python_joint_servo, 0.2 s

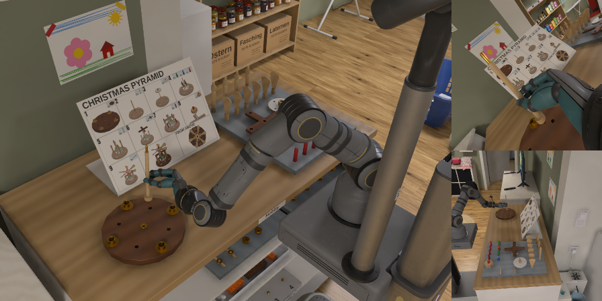R joints -59 42 5 101 72 -71 55, 459 392 163, 81 58 -9, 57 -82 -10, 5, tips 13 30 105, 20 46 106, 6 48 105. Torso joints 583. Base. Camera -308 861 971, 56 -54 -63, -69 -72 1
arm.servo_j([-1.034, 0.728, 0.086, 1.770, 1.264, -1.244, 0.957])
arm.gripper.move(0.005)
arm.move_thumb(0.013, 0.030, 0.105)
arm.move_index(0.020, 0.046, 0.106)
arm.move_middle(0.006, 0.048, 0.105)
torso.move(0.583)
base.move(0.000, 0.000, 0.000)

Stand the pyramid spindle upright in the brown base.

arm.servo_j([-1.115, 0.902, 0.105, 1.571, 1.305, -1.349, 0.882])
arm.gripper.move(0.000)
arm.move_thumb(0.015, 0.040, 0.101)
arm.move_index(0.018, 0.039, 0.103)
arm.move_middle(0.005, 0.044, 0.104)
